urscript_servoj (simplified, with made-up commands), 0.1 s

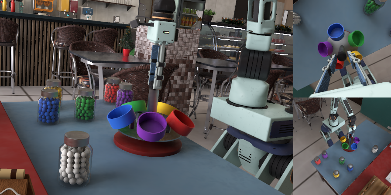R joints -43 6 -53 117 6 60 1, 403 -50 208, 0 0 -100, -25 -97 0, 43. Torso joints 286. Base. Camera 941 788 383, -51 -83 -23, -86 50 11
servoj([-0.7444, 0.1061, -0.9263, 2.0406, 0.0981, 1.0397, 0.0193])
rq_move(175)
set_torso([0.286])
set_base([0.000, 0.000, 0.0000])

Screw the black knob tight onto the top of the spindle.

servoj([-0.6847, 0.0988, -0.8605, 2.0404, 0.0863, 1.0387, -0.4574])
